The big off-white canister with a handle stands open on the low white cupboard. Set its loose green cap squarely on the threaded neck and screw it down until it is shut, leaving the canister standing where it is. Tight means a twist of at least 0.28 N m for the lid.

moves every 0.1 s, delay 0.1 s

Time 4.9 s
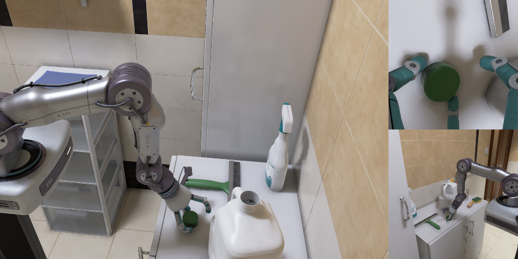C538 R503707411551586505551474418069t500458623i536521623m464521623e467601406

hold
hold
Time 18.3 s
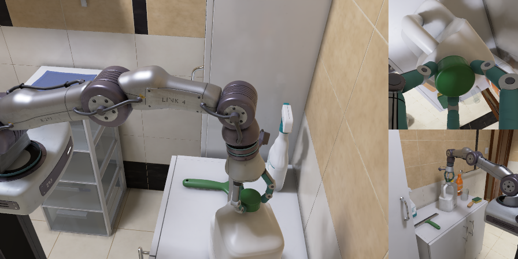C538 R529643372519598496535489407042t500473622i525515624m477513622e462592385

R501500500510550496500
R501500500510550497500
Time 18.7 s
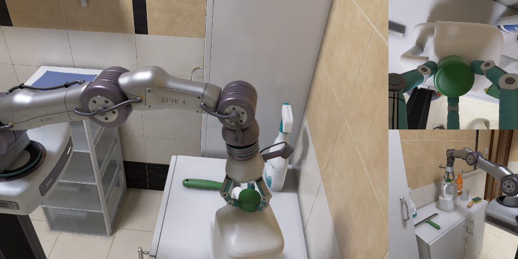C538 R529643372519598496463503407042t500472623i525514623m477513620e463593385

R500500499507536497500
R500500499504521498500i487491494
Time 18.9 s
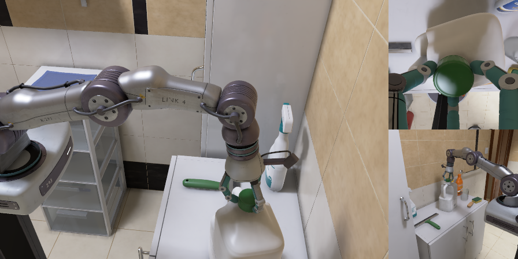C538 R529643372519598496437509423042t500472623i525514623m478513620e462592385

Ri487491494
R500500499500502499500i488491494
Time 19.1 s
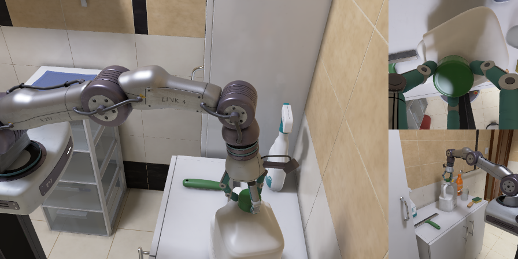C538 R530643372519598496428511431042t500472623i525514623m477513621e462592385

Ri488491494
Ri488490495
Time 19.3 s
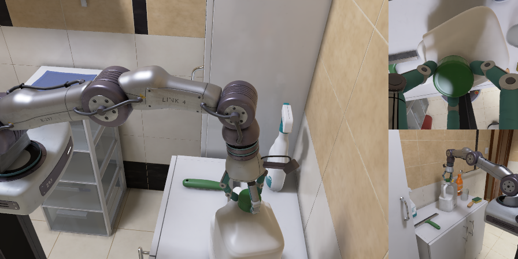C538 R530643372519598496428511432042t500472623i525514623m477513621e462592385

Rt500513495i485489493m511494498
R500502499500502498500t500517493i480486490m516491495
R501503499501504498500i480485490
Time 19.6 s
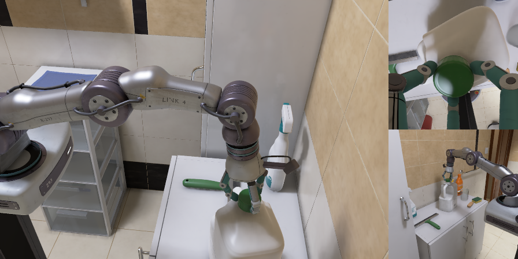C538 R530643372519598496427511432041t500472623i525514622m477513621e462592385

R501502499501506499500t500517493i480485490
R501502499502508499500i480485490m516491496
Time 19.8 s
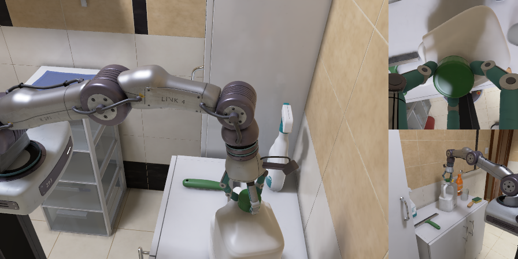C538 R530644372520598496425512435041t500473623i525514622m478513620e462592385

R501502499502509499500i480485490
R500502499502508498500i480485490
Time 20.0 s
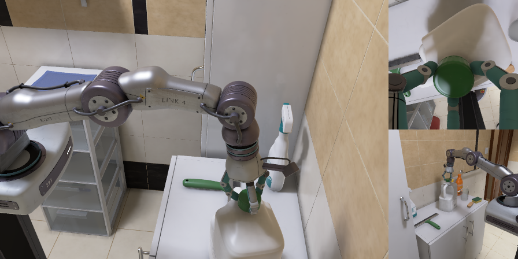C538 R530644372519598496422513439041t500473623i525514622m478513620e463593385

R500502499501506498500i480484490
Ri480484490
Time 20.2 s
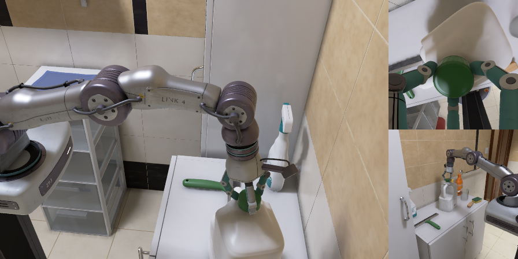C538 R530644372520598496419514443041t500472623i525514622m478513620e462592385

Ri480484490
Ri480484490m515491496
Rt500513495i484488493m512493497
R501501499500499499500t500505499i495496499m504498500
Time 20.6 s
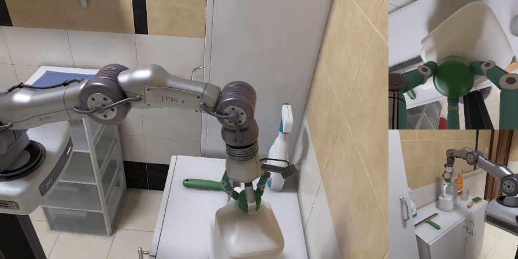C538 R530644372520598496418514444041t500472623i525514622m478513620e462592385

R501500499500498500500t500499500i501500500m499500500
Rt500497500i503502500m498501500
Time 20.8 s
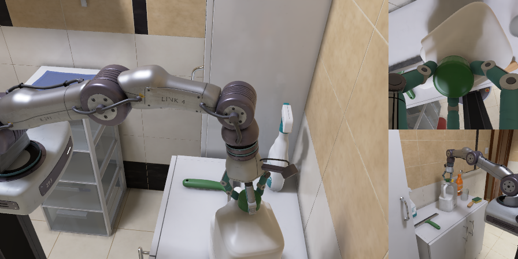C538 R530643372519598496419514443042t500472623i525514623m477513621e462592385

R501499499500500499500t500495500i504502500m496502501
R500499499t500482499i515509500m484509502
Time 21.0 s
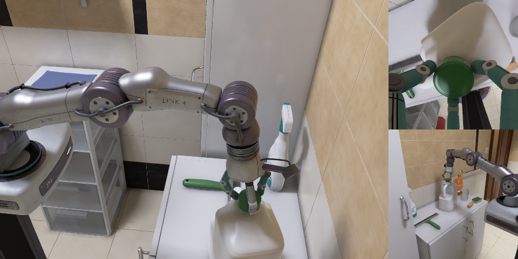C538 R530643372519598496419513443046t500470623i527515623m475514621e463593385

Rt500478500i518510501m475514502
R499495499t500483500m480512501
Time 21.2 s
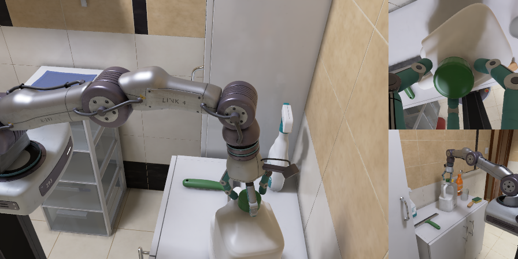C538 R530643372520598496419514443062t500461623i533519623m469518622e463593385

R498490500m490506500
R492484501m499501500
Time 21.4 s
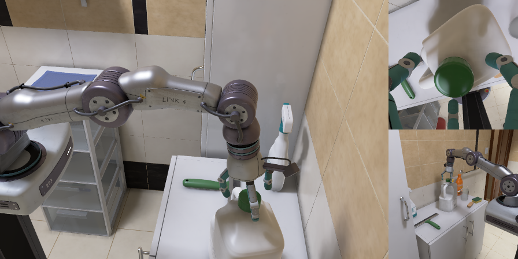C538 R530642372520598496419514443088t500450623i543525624m454526623e463593385

R487477502
R482467502
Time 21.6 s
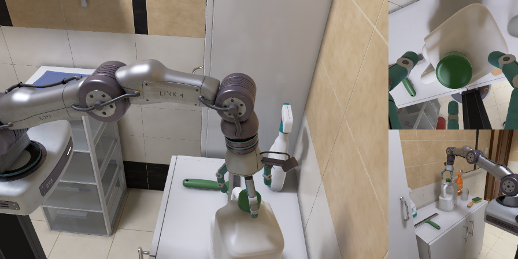C538 R528638373520598496419514443090t500449623i545526624m454527623e461590385

R481461503
R482462503
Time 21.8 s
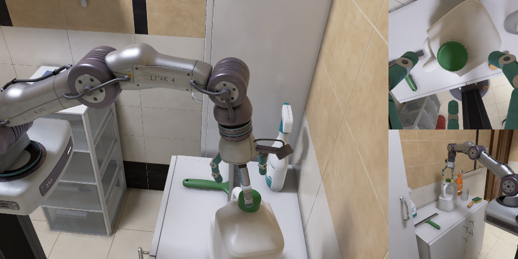C538 R525631373520598496419514443090t500449623i545526624m455526623e458583386

R484468502
R488476501
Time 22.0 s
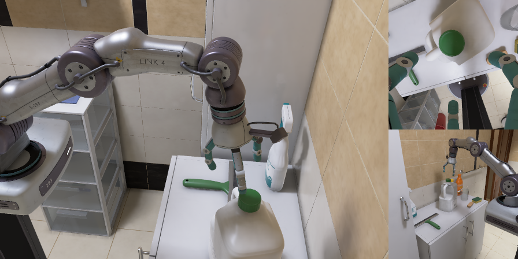C538 R521623374520598496419514443090t500449623i545526624m455526623e455578387

R492484500
R496492500
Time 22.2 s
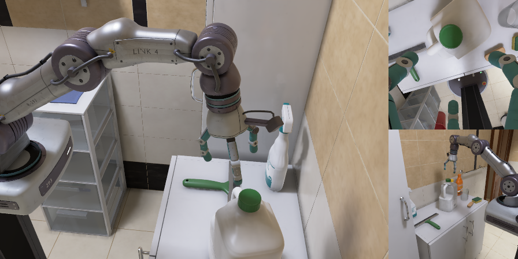C538 R519618374520598496419514443090t500449623i545526624m455526623e453575387

R498497499
hold
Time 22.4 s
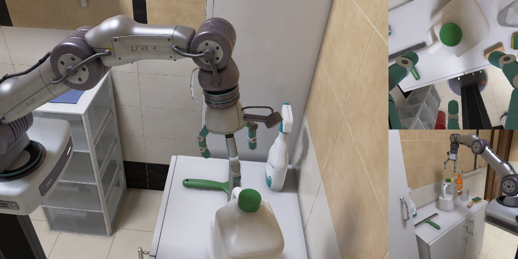C538 R519617375520598496419514443090t500449623i545526624m455526623e452575387

hold
hold
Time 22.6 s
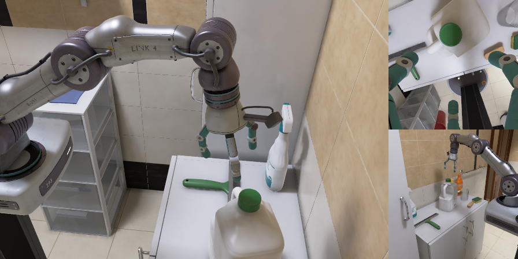C538 R519617375520598496419514443090t500449623i545526624m455526623e453575387

hold
hold
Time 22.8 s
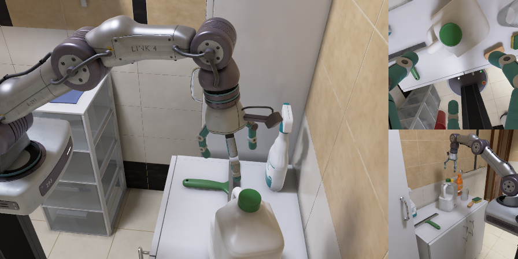C538 R519617375520598496419514443090t500449623i545526624m455526623e453575387

hold
hold
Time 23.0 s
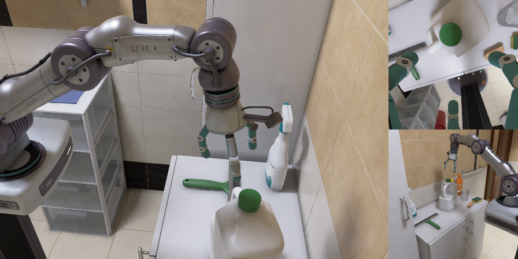C538 R519617375520598496419514443090t500449623i545526624m455526623e453575387

hold
hold
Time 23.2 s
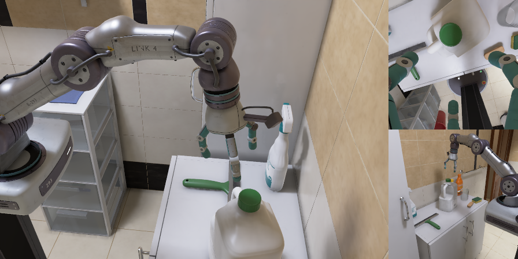C538 R519617375520598496419514443090t500449623i545526624m455526623e453575387

done
